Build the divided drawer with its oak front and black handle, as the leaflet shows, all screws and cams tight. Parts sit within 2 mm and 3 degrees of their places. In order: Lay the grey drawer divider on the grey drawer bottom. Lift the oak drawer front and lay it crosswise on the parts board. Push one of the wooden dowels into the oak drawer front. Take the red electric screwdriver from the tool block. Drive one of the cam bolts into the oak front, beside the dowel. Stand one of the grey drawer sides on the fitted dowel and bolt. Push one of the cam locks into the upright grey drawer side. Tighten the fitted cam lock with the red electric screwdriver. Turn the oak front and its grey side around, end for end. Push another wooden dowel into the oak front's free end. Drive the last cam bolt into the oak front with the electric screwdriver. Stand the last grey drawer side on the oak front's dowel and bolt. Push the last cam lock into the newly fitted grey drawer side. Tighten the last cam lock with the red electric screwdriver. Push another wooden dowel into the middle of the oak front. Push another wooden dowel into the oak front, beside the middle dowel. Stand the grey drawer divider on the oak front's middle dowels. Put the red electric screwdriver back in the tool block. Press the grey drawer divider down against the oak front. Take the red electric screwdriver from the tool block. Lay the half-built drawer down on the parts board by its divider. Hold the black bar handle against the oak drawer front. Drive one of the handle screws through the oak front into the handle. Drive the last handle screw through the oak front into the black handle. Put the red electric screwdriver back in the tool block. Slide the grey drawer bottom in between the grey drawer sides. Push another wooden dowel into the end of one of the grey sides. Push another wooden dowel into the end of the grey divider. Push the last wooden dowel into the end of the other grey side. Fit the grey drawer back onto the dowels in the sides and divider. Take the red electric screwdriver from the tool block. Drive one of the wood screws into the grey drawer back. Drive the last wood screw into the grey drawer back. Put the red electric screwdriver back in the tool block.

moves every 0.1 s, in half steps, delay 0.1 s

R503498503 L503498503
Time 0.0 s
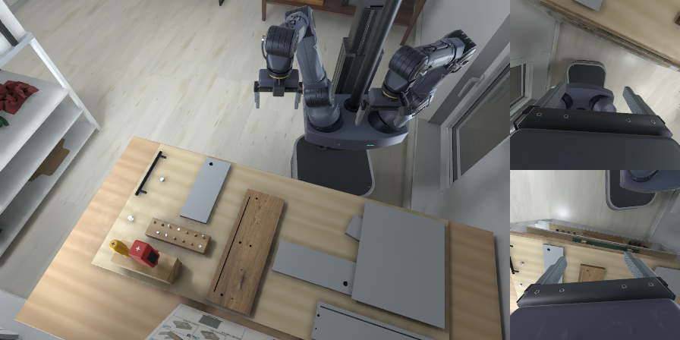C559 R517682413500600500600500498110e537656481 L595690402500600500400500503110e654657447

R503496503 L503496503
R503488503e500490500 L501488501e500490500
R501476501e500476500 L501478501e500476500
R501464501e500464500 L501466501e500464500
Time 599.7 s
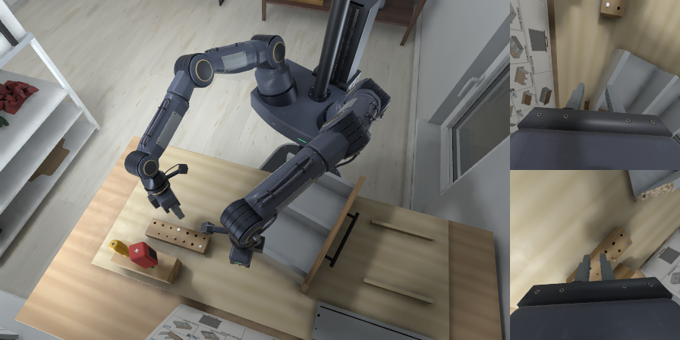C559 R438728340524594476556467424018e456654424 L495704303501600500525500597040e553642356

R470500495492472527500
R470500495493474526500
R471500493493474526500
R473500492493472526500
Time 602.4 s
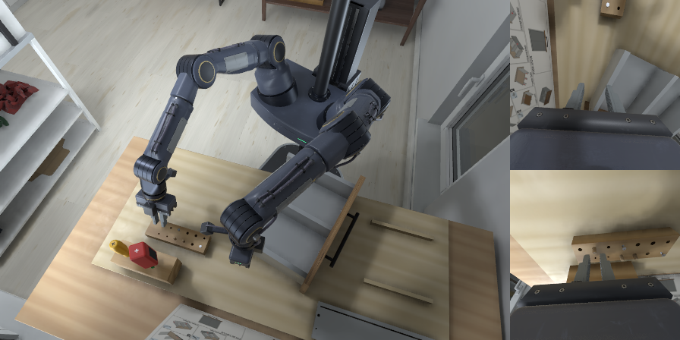C559 R422734335489594468595500470018e457653422 L494704303501600500525500597040e553643356

R503524503
R500522503
R500512503
hold
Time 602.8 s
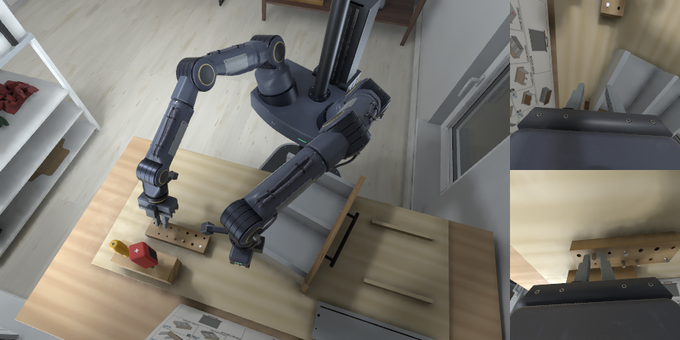C559 R422739335489594468595500470018e457655422 L494704303501600500525500597040e553643356

hold
R503498503500500500482
hold
hold
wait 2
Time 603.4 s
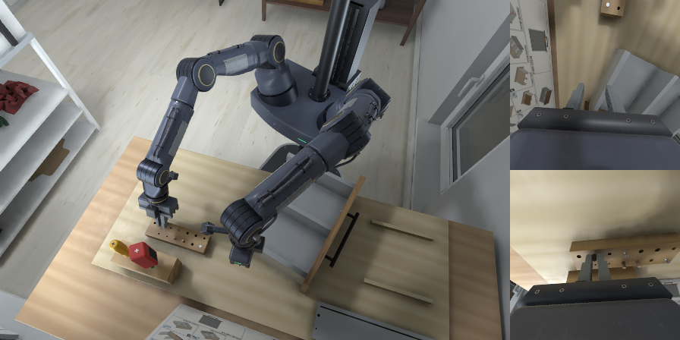C559 R422739335489594468595500470007e457656422 L494704303501600500525500597040e553642356

hold
hold
hold
hold
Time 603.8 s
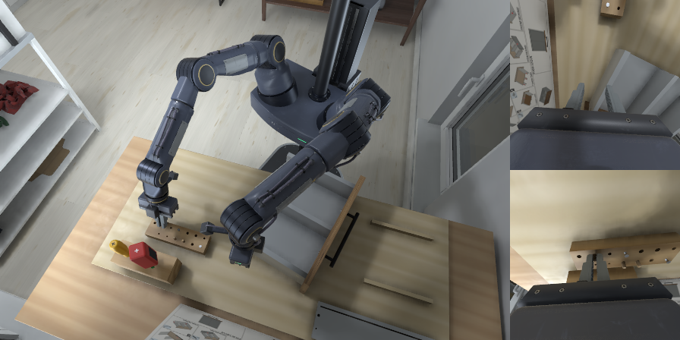C559 R422739335489594468595500470006e457656422 L494704303501600500525500597040e553642356

R501476501 L533498487503504505460
R501454501 L566496471506508511500
R506444502500502497500 L591496461509510516500
R512454505501508490500 L594496461511510518500
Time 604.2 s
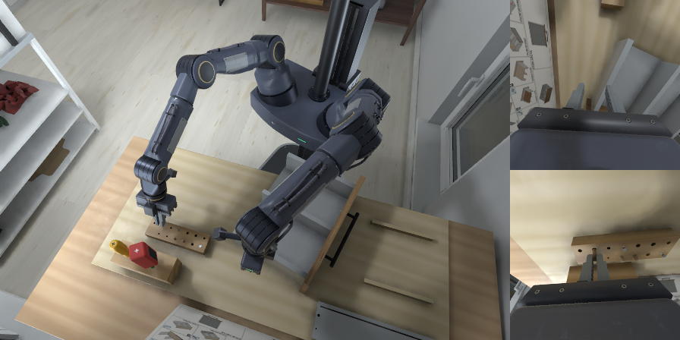C559 R422734335490594468595500470006e458653422 L503704299496600503528498596040e558641354

R520472510503514481500 L598498459509510516500
R529486512504520474500 L594500463509512516500
R535496515505524470500 L600504466508512518500
R539498513505524467500 L600506469507512519500
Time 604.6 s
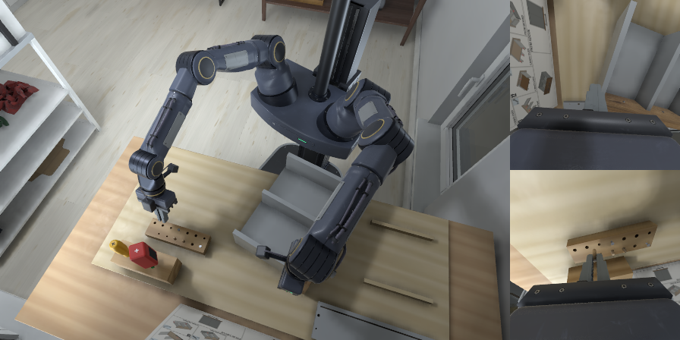C559 R427728336500595470590487459006e458651423 L522704290485598511536495593000e574641349

R543502512505522467500 L599514473507514522500
R540504512507522468500 L592526478508514524500
R540506512507524468500 L574552489508514524500
R542508510507524468500 L551574500509514526500
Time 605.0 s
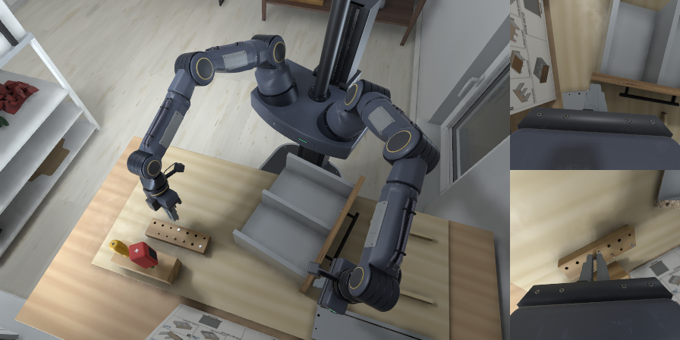C559 R435729338517595472577470444006e456653424 L542709283471594519546496589000e589645345

R542510510507522468500 L521584513509512526500
R543508509507522468500 L501582520507510522500
R540508509507522468500 L490562520504506514500
R539510508507522468500 L487542515
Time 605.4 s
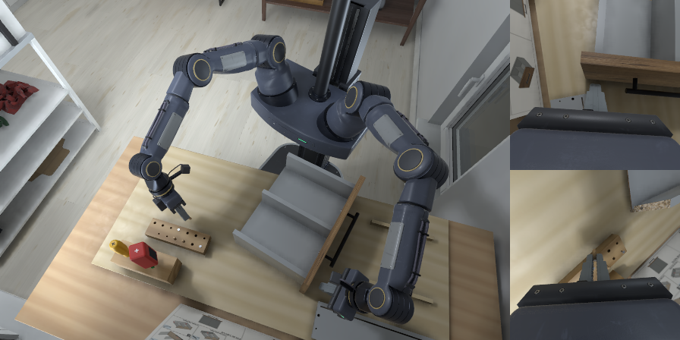C559 R444731339533590472558457431006e454655425 L546726285458586528554499584000e598655341

R540510506505522467500 L485532511
R541508505505522467500 L486530509
R539508505507522468500 L492518509
R537508504507520468500e483528504 L498504506
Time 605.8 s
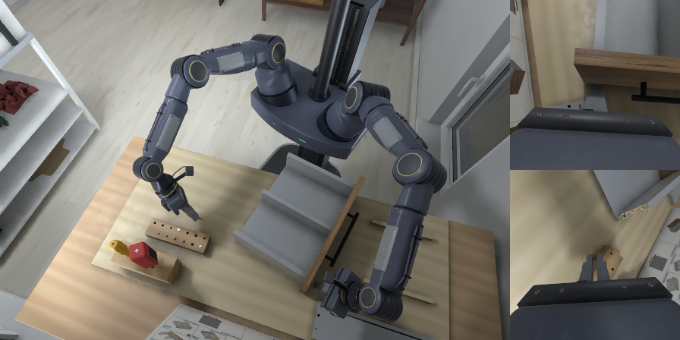C559 R452733339549582469535449421006e451658426 L543733287457586528554500584000e598659340

R536508502507522468500e481530507
R537508501508522467500
R534506498508522467500
R534506498507520468500
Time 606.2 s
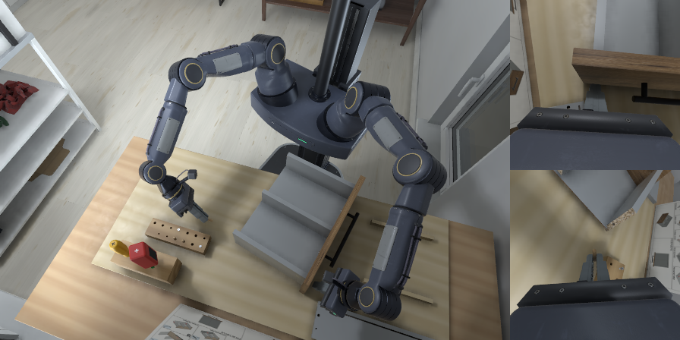C559 R460735339561571465510449415006e448662428 L543733287457586528554500584000e598659340

R531508498507520468500
R530508497508520467500
R528508496506520466500
R527506494506522466500
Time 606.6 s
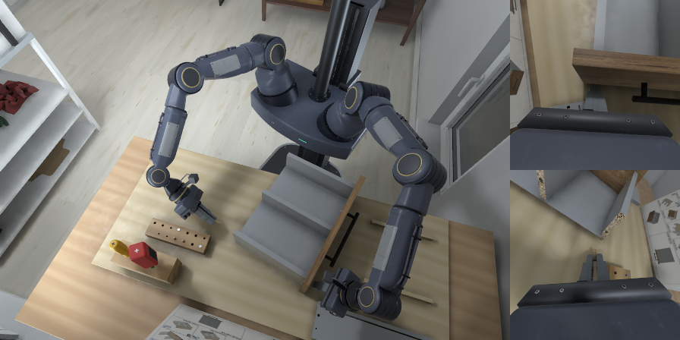C559 R466737337571557458486454413006e445668429 L543733287457586528554500584000e598659340

R524506492507522468500
R521506489508520467500
R518506486507520468500
R516506485507520468500
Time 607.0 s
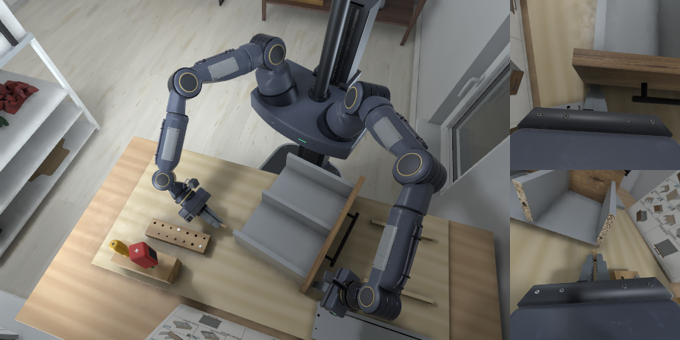C559 R471739335576542450463464414006e443674431 L543733287457586528554500584000e598659340

R519502485506516476500
R520502483503512481500
R526500483501508490500
R529498483
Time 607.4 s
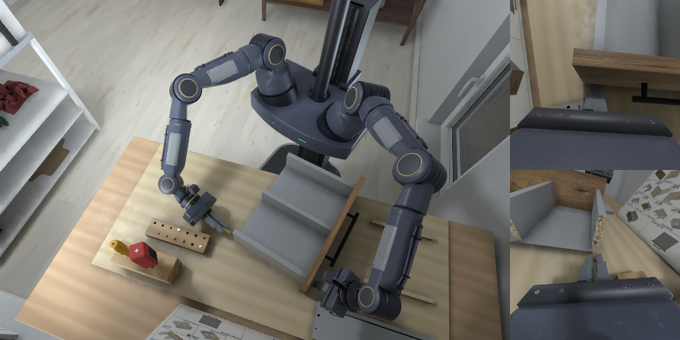C559 R475740331576531443449474418006e442680431 L543733287457586528554500584000e598659340

R521496492
hold
R500498503
hold
hold
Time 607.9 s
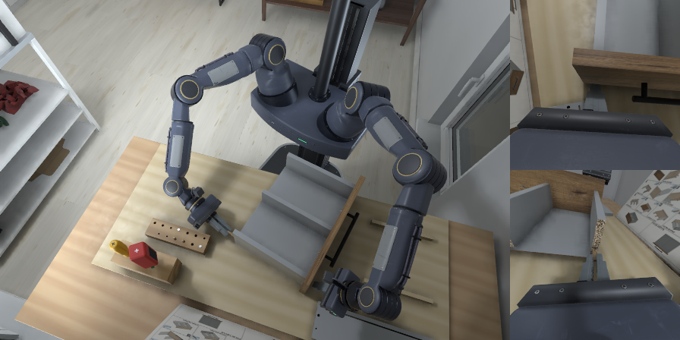C559 R478740328575531442448474419006e443681430 L543733287457586528554500584000e598659340

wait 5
R497498503
hold
hold
hold
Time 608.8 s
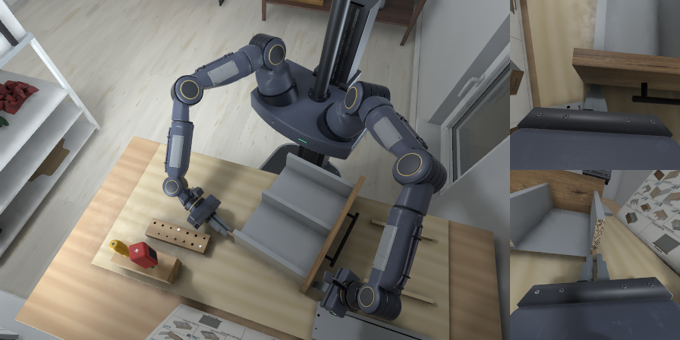C559 R478740329575531442448474419006e443681430 L543733287457586528554500584000e598659340

R503500500
R504502498
R504502498
hold
hold
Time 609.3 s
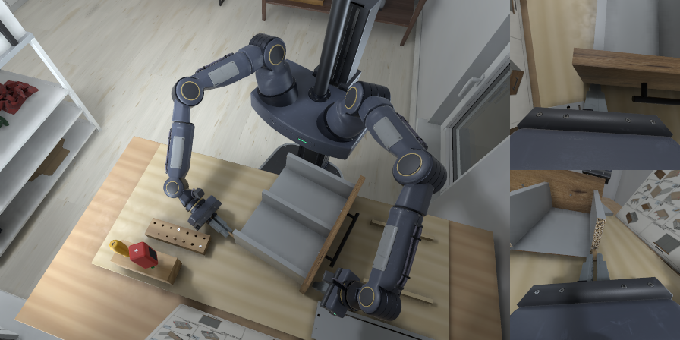C559 R479740328575531442448474419006e444682429 L543733287457586528554500584000e598659340

hold
R503496500
R504496498
R505496497
R507498498
R508498497
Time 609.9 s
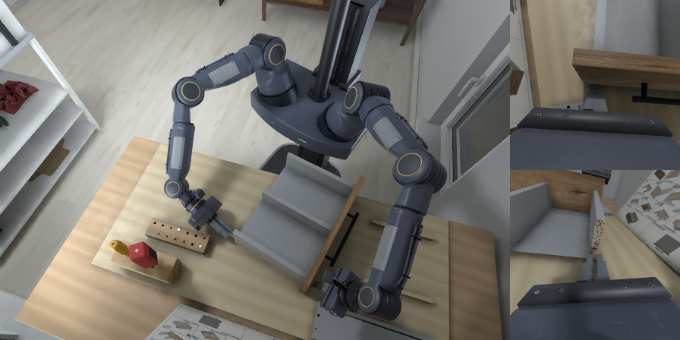C559 R479740327575531442448474419006e444682428 L543733287457586528554500584000e598659340

R511498497
hold
hold
R503498500
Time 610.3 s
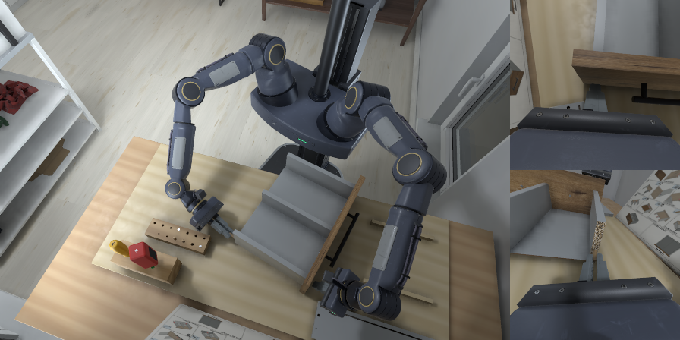C559 R480740327575531442448474419006e445682428 L543733287457586528554500584000e598659340

hold
hold
hold
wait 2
R501496501500500500512
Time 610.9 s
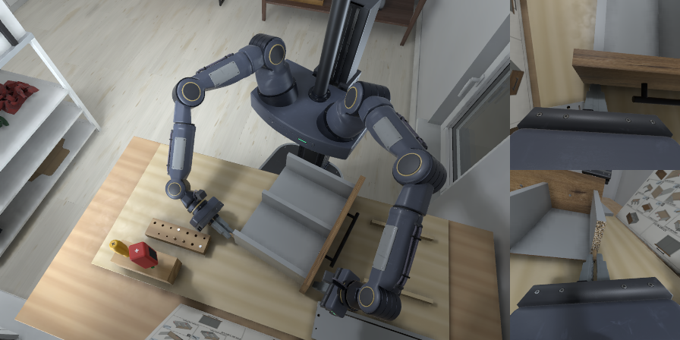C559 R480740327575531442448474419006e445682428 L543733287457586528554500584000e598659340

hold
hold
hold
hold
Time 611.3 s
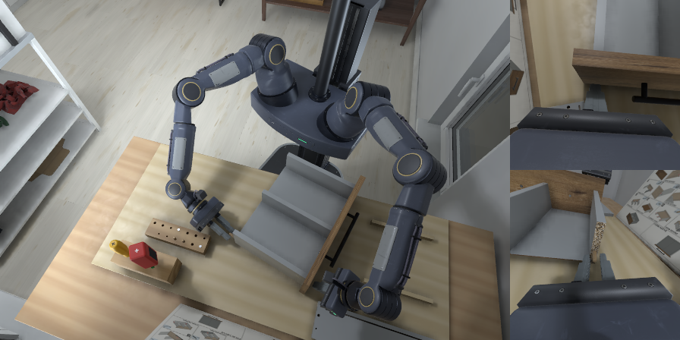C559 R481740326575531442448474419018e445681428 L543733287457586528554500584000e598659340

hold
hold
hold
R488496513 L498498506
R479494521 L496500507
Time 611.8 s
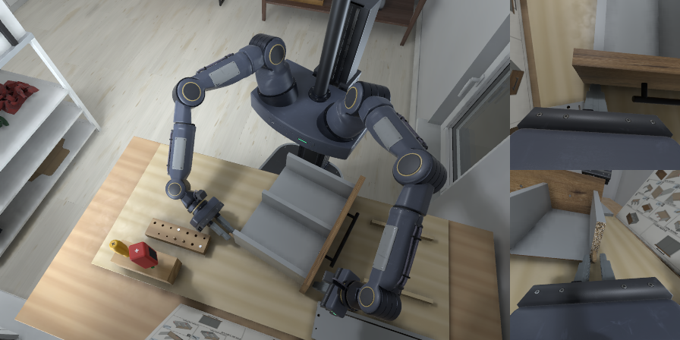C559 R480740326575531442448474419018e445681428 L543733287457586528554500584000e598659340

R481494518
hold
R500498503
hold
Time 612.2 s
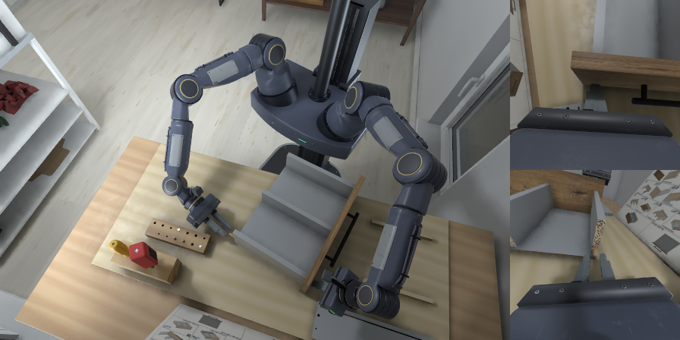C559 R478739329575531442448474419018e443680430 L543734288457586528554500584000e598658340

R500498503500500500482
hold
hold
hold
hold
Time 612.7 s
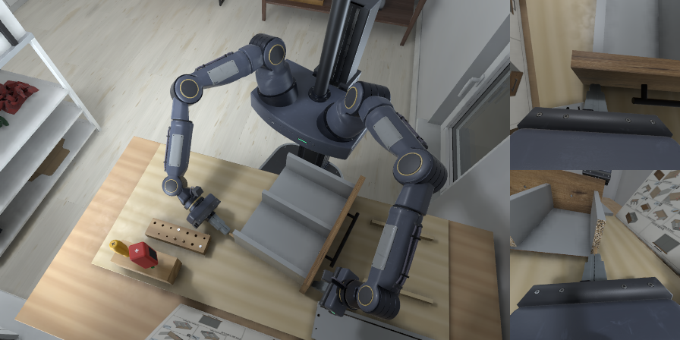C559 R477739329575531442448474419000e443680430 L543734288457586528554500584000e598658340

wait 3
R504498498 L499498504
R508498497 L498498506
R512498495 L495496506
R514498496 L495496506
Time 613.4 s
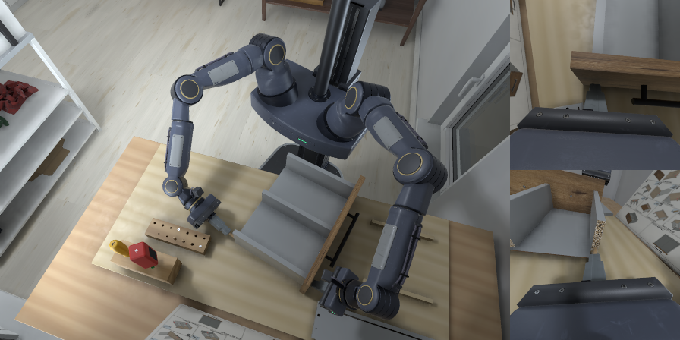C559 R478739328575531442448474419000e444680429 L542734288457586528554500584000e598658340

R517498493 L496498504
R519498493 L495500506
R521498492 L492500506
R524500492 L491498508
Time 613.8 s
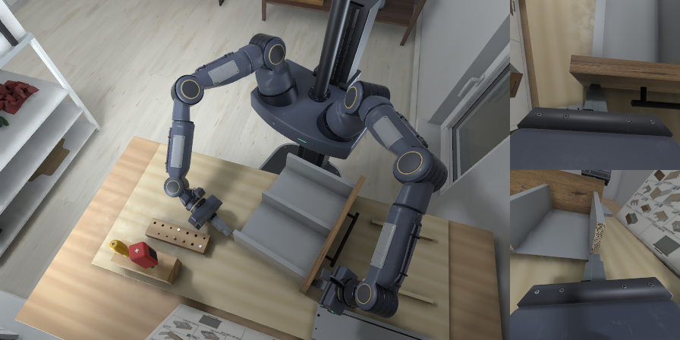C559 R479739328575531442448474419000e444680429 L542733288457586527553500585000e598658340

R526500489 L488498508
R529500488 L486498509501500501500
R533502487 L484500512
R536502487500498497500 L482500514
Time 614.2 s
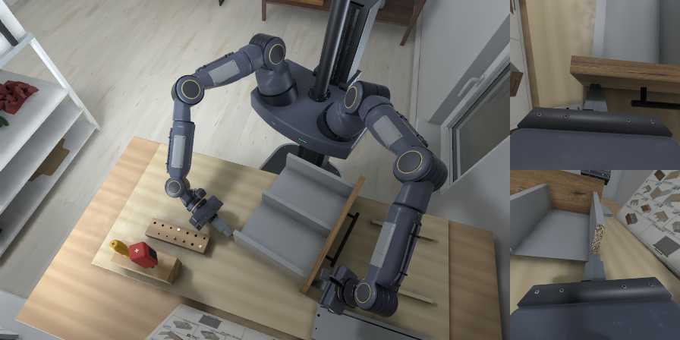C559 R480739327575532441447474419000e444680428 L542733288458587527553500585000e598657340

R537502485 L480500514
R542502483 L477500514
R544502483 L475500516
R547502483 L473500516
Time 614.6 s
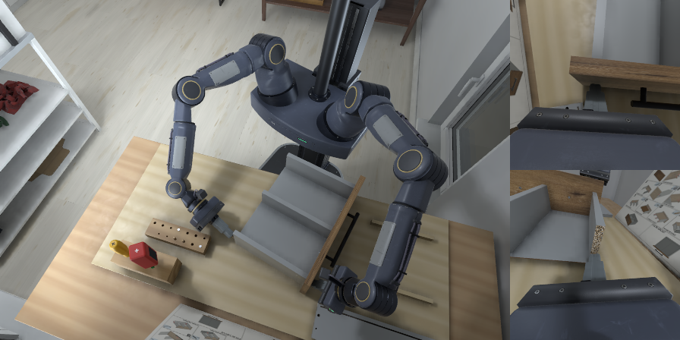C559 R481738326575531441447474419000e445680427 L542733288458587526552500585000e598657340

hold
L470500519
hold
hold
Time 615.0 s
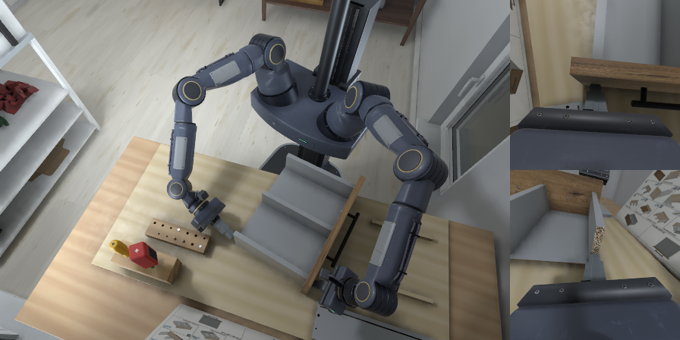C559 R482738325574531441447474419000e445680427 L543733288459588525552500585000e598656340

hold
hold
hold
hold
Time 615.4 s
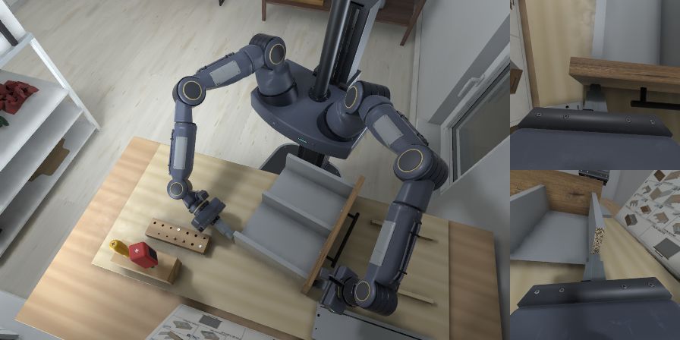C559 R482738325574531441447474419000e446680427 L543733288459588525552500585000e598656340

hold
hold
L470498519
hold
hold
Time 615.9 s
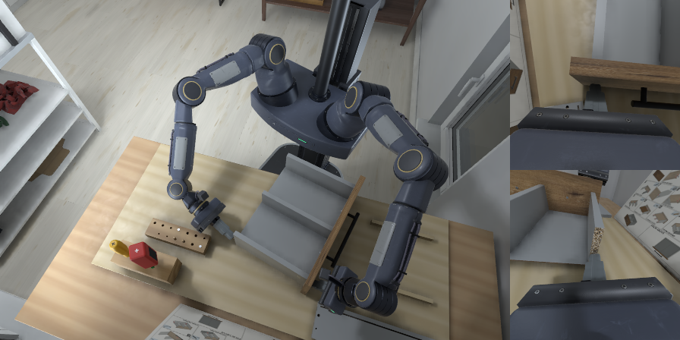C559 R482738324574532441447474420000e446680427 L543734288459588525552500585000e598656340

hold
hold
hold
hold
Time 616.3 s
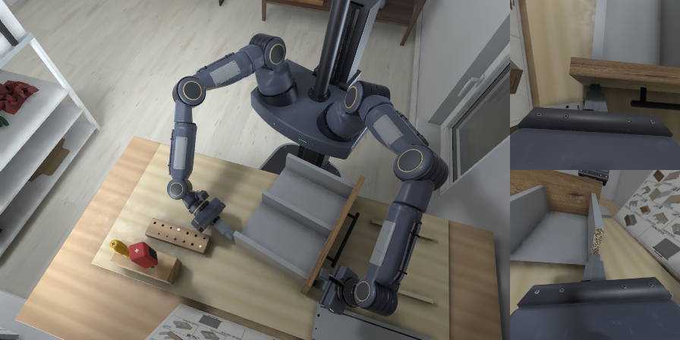C559 R482738324574531441447474419000e446680427 L543733288459588525552500585000e598656340

hold
hold
hold
hold
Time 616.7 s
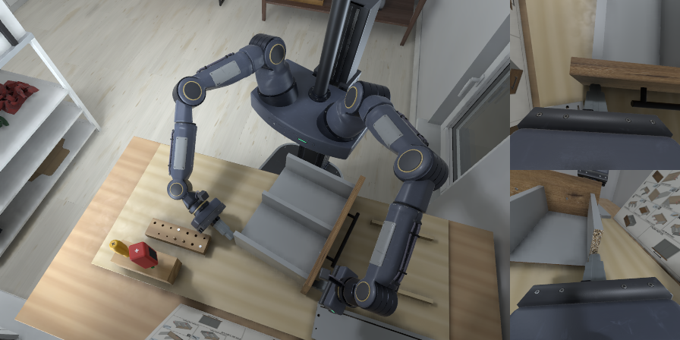C559 R482738324574531440446474420000e446680427 L543733288459588525552500585000e598656340

hold
R538508496
hold
hold
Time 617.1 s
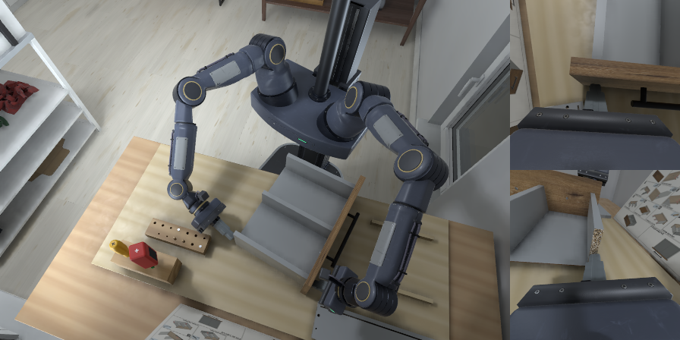C559 R482738324574531440446474420000e446680427 L543733288459588525552500585000e598656340

hold
hold
hold
hold
hold
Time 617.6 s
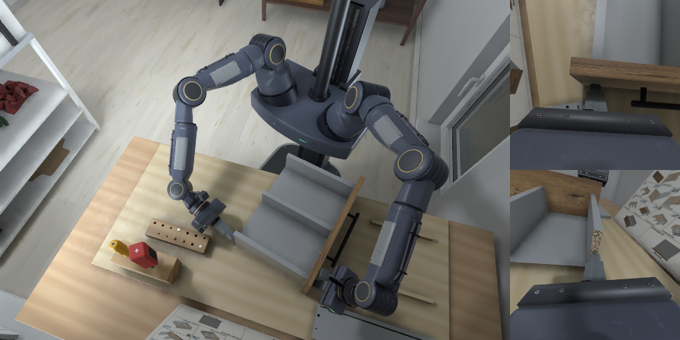C559 R482737324574531441447474420000e446680427 L543733288459588525552500585000e598656340

hold
hold
hold
hold
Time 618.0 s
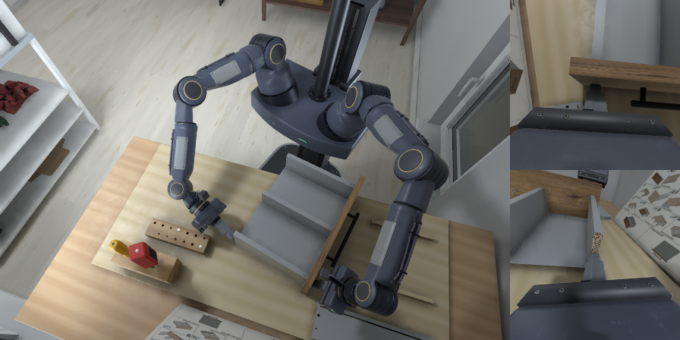C559 R483737324574530440447474420000e446680427 L543733288459588525552500585000e598656340

hold
hold
R524516500 L475500516
R517516507 L481500512
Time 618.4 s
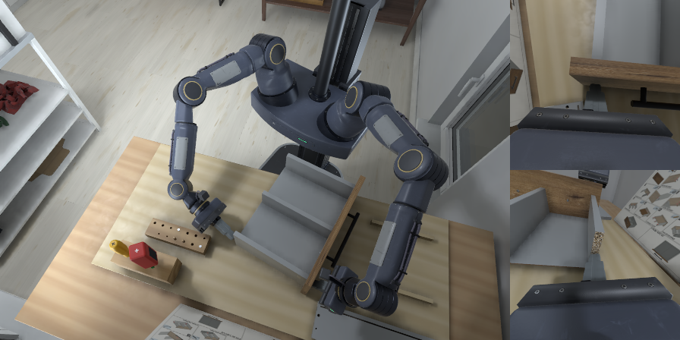C559 R483737324575530441447474420000e446680426 L543733288459588525552500585000e598656340

R512516511 L486500509
R504514514 L493498507
R498510514 L500498503
R491506513 L506496500
